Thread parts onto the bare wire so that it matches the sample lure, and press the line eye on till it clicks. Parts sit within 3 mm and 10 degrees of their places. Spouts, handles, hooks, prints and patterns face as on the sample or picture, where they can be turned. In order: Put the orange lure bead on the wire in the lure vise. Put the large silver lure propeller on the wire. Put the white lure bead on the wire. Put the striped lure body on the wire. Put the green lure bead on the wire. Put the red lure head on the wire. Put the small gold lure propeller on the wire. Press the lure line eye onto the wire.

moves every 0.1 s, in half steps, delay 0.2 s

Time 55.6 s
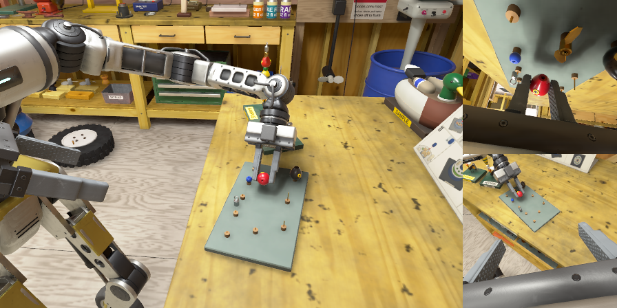C534 R460558325570558542560484422110e395579262 L520610391482577438594496467027e470570465

L516452568544514467500
L516454570546514467500
L518452570546514467500
L518450570546514467500
L518450568546514467500
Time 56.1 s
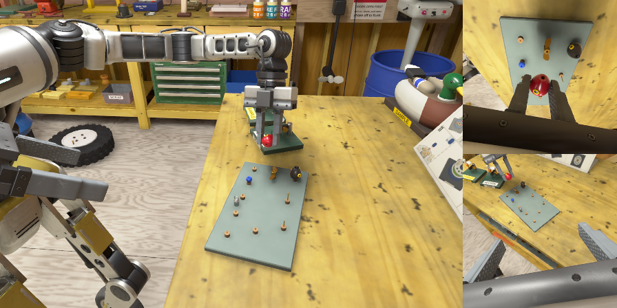C534 R460558325570558542560484422110e395579262 L524596407501596473587486453027e471558469

L518448568545514465500
L518446568546514467500
L518444568546514467500
L518444568546514467500
L518444568546514467500
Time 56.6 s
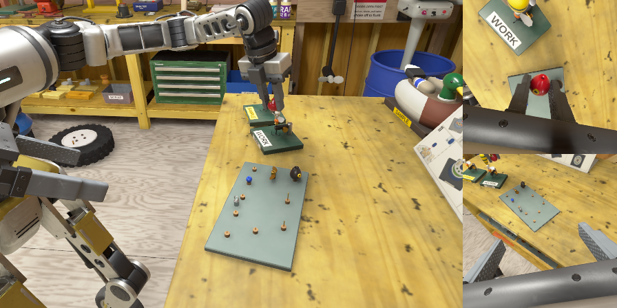C534 R460558325570558542560484422110e395579262 L529582426531594513575484435027e468550474

L520440566546514467500
L518440564544514467500
L517444562544512467500
L514452557540512470500
L511484537527510478500
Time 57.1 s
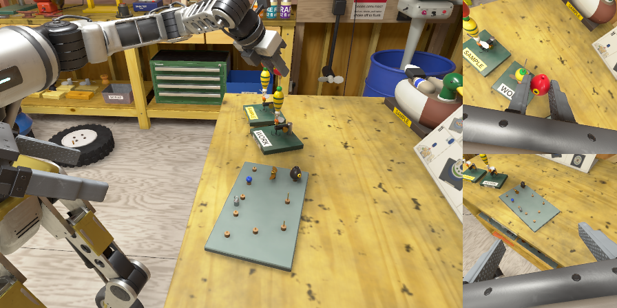C534 R460558325570558542560484422110e395579262 L534566444561568542561493421027e462547481

L505512519514504488500
L503518508
L502508502502500500500
hold
hold
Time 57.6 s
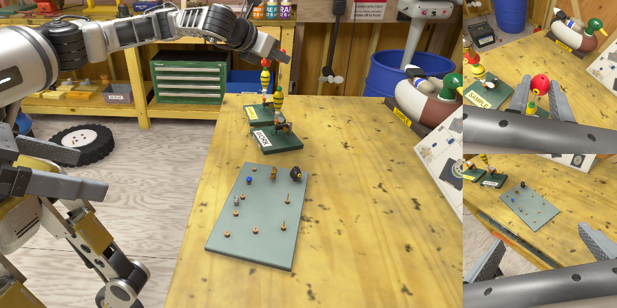C534 R460558325570558542560484422110e395579262 L536564451571550549556500417027e458548484

L500508500
L500516500
L498522500
L498526500
L500544500
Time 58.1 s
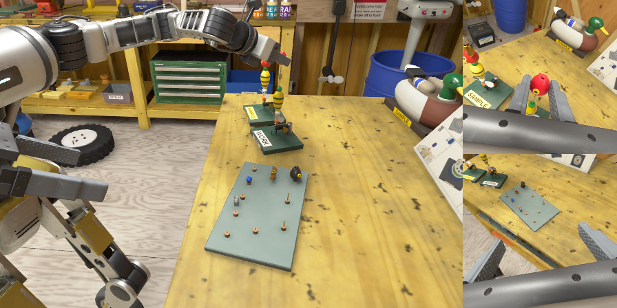C534 R460558325570558542560484422110e395579262 L536566451571550549556500417027e458549485

L500562500
L500558500
L500540500
L500520500
hold
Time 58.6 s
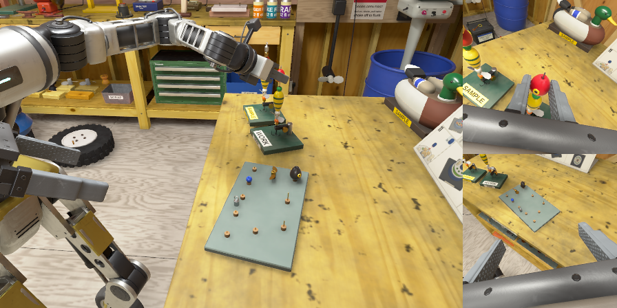C534 R460558325570558542560484422110e395579262 L536579452571550549556500417027e457552485

hold
hold
L500500500500500500535
hold
hold
hold
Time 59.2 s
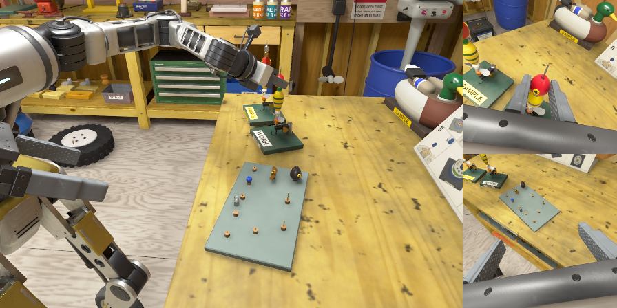C534 R460558325570558542560484422110e395579262 L536580452571550549556500417051e457552485

L491494493
L477484483
L466486465499508504500e502488500
L463500439498520512500
L470522422497534521500
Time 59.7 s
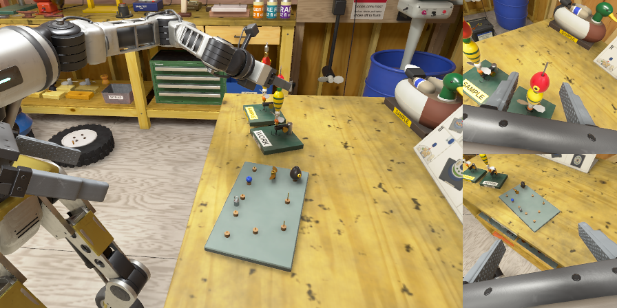C534 R460558325570558542560484422110e395579262 L533578449572550548556500417062e457551485

L487546415496546527500
L500560415496550529500
L504562415496552531500
L502564415494552531500
L500562415494552531500
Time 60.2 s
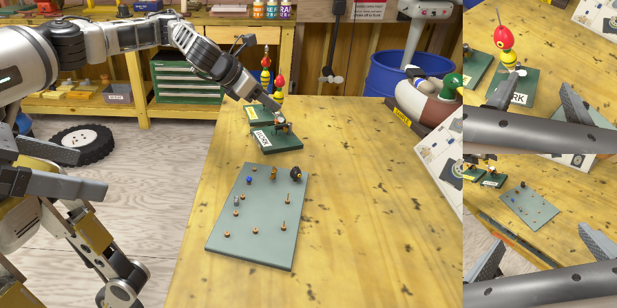C534 R460558325570558542560484422110e395579262 L528588427571567520521506402062e460552482

L498564419494550531500
L497566424496548529500
L495562442497536521500
L498554470498520510500e512508484
L499536490499508504500
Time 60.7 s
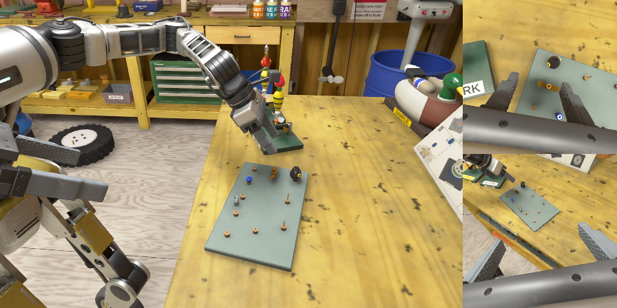C534 R460558325570558542560484422110e395579262 L528606406551585488474502403062e466557476

L500514498
hold
hold
L506516499
L512532496
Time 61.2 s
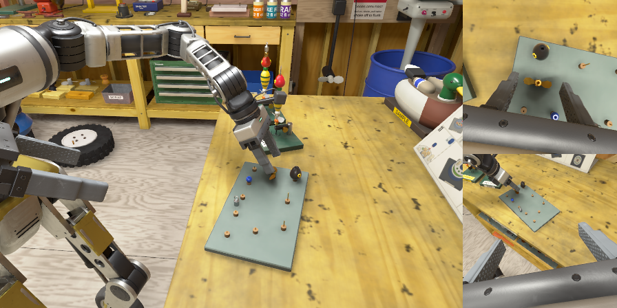C534 R460558325570558542560484422110e395579262 L527612403547587484468500405062e466557475

L510540497
L504534499
L500520502
L500506500
hold
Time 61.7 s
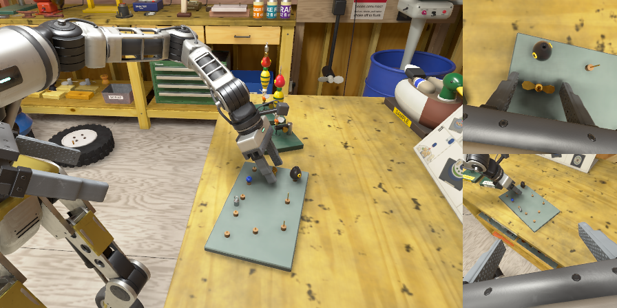C534 R460558325570558542560484422110e395579262 L529620403547587484468500405062e467560473

hold
L500498500500500500483
hold
L500500500
hold
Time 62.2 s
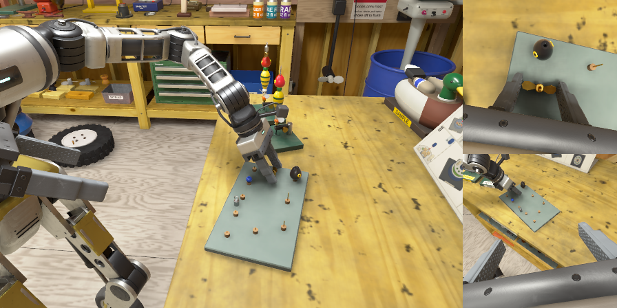C534 R460558325570558542560484422110e395579262 L529620403547587484468500405049e467560473

L500498500
L500480500
L500460500
L500440502
L501426506500498500500
L503418520500496500500
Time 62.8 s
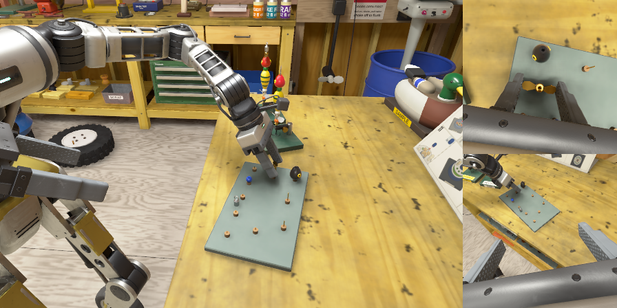C534 R460558325570558542560484422110e395579262 L529612403547587484468500405049e467558474

L506420538500492500500
L508424557500488500500
L510430569500488500500
L511434575500486500500
L511434575500484500500
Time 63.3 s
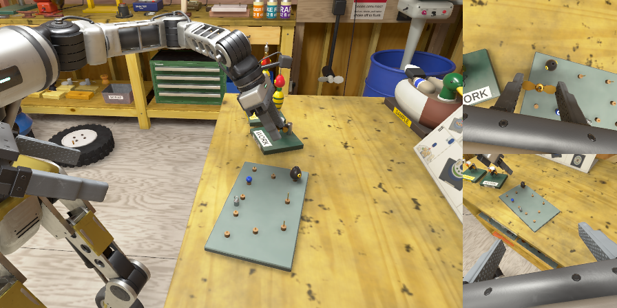C534 R460558325570558542560484422110e395579262 L531591415549586488476500403049e463551480

L511432575500486500500
L511434577500486500500
L511434577500484500500
L511434575502484500500
L511436573502486500500
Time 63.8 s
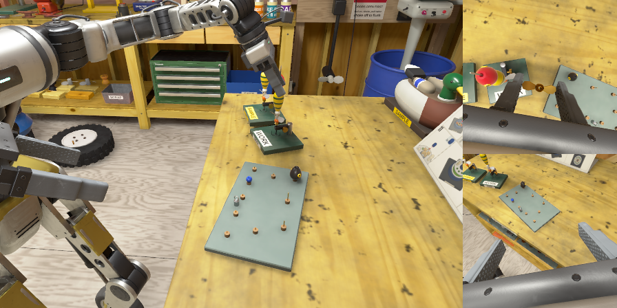C534 R460558325570558542560484422110e395579262 L534573435550586494490499401049e456547486

L510448569500486500500e491484505
L507480549500490500500e489490508
L506510525
L503516510500498500500
L501508504
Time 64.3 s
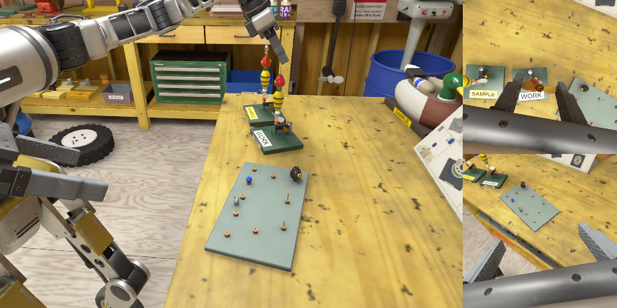C534 R460558325570558542560484422110e395579262 L536564450550586500499500400049e453544488

hold
hold
L500508498
L500516498
L500522500
